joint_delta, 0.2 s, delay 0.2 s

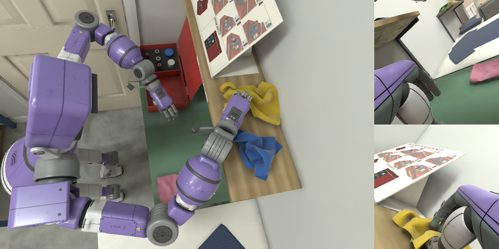R joints 109 22 -51 82 72 -44 3, 653 64 437, 42 52 -74, 46 58 67, 16, tips 15 31 124, 21 62 126, 4 62 125, -12 62 122. L joints 91 80 -77 129 99 -25 -23, 427 146 172, 20 -32 -92, -48 79 -38, 46, tips 15 -16 124, 21 -77 125, 4 -78 125, -12 -78 121. Torso joints 421. Base. Camera 364 -247 1113, 15 34 -93, 98 -15 11

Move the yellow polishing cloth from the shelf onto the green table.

R500500500500500500500485t500506500i500491500m500492500r500492500 L500500500500500500500501t500500500i500500500m500500500 B500500500
